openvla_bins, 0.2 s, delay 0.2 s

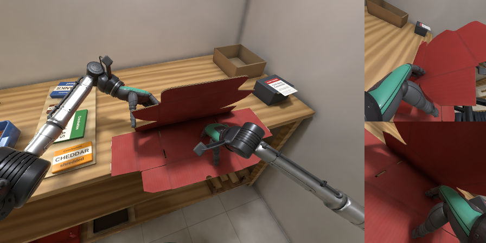R 96 91 571, -2 64 77, -27 -75 61, 96, tips 16 -13 123, 21 102 125, 4 107 125, -12 107 122, -28 104 103. L -106 -9 538, 42 90 -12, -78 29 -56, 96, tips 15 12 123, 21 -101 125, 4 -106 125, -13 -107 122, -28 -104 102. Base. Head 3 43. Camera 1344, 0 -68 -73

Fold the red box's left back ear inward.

128 128 128 128 128 128 255 128 128 128 128 128 128 128 128 128 128 128 128 128 128 128 130 137 128 147 131 151 255 128 128 128 128 125 128 128 127 129 128 128 128 128 128 128 128 128 128 128 128
